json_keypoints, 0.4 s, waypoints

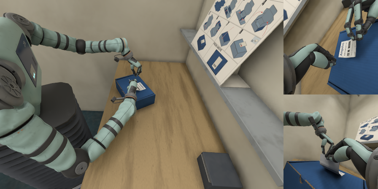R 485 -21 937, 28 86 -42, 62 17 77, 0, tips 9 37 104, 18 37 104, 4 45 106. L 556 50 931, 0 0 -100, -73 68 0, 0, tips 12 -35 104, 19 -42 106, 3 -42 104. Base. Camera 238 -569 1405, 37 63 -68, 87 -48 3
{"right": {"points": [451.8, -124.6, 987.0, 478.9, -22.6, 929.0, 491.2, -19.1, 944.3], "thumb": [9.5, 37.2, 103.9], "index": [17.9, 37.2, 103.7], "middle": [3.7, 45.1, 105.5]}, "left": {"points": [555.7, 49.6, 1050.6, 548.2, 56.7, 930.7, 562.9, 43.1, 930.6], "thumb": [12.3, -35.4, 103.8], "index": [18.5, -42.5, 105.5], "middle": [3.3, -42.0, 104.3]}, "base": [0.0, 0.0, 0.000]}

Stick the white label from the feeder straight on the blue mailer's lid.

{"right": {"points": [450.2, -124.9, 982.9, 477.1, -23.0, 924.6, 489.8, -19.4, 940.3], "thumb": [13.1, 41.7, 102.7], "index": [17.6, 34.4, 102.3], "middle": [3.6, 42.2, 104.1]}, "left": {"points": [555.4, 45.5, 1049.6, 548.0, 52.5, 929.6, 562.7, 38.9, 929.6], "thumb": [13.1, -39.0, 102.7], "index": [17.7, -38.9, 104.2], "middle": [3.3, -41.7, 104.1]}}
